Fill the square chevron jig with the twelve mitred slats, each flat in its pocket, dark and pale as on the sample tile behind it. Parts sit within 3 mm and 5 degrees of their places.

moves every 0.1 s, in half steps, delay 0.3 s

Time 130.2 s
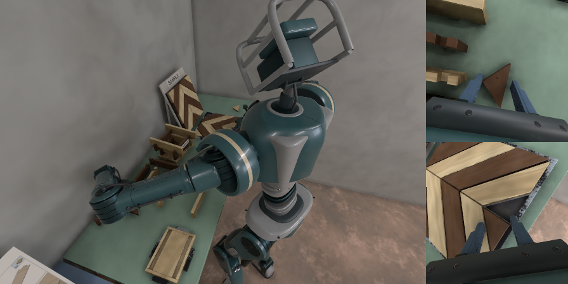C540 R542702525469585542590512543059e623619491 L409706382526596491467500406056e433620332

R499474502 L500498500
R497464501 L500486500
R500464500 L500470500
R500478500 L500438500
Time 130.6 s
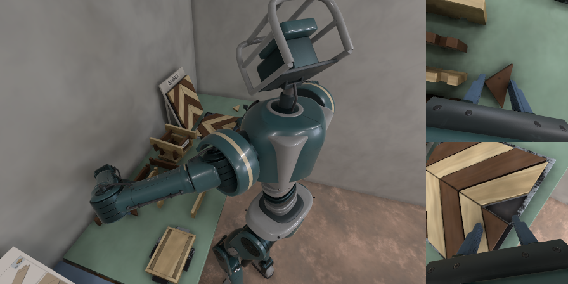C540 R543700526469585542590512542060e624618491 L409706382526596491467500406046e433620332

L501418498500500500490
L501440498
R500500500 L500478500
hold
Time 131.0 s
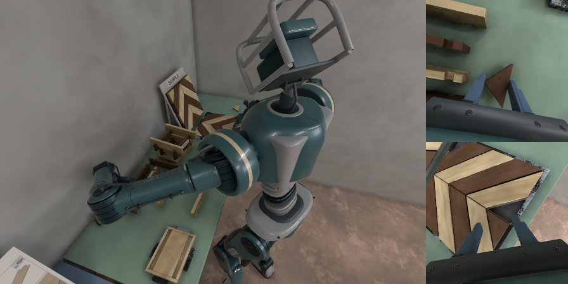C540 R542695526469585542590512543060e626616491 L409696382526596491467500406045e432615328

hold
hold
hold
L505484494
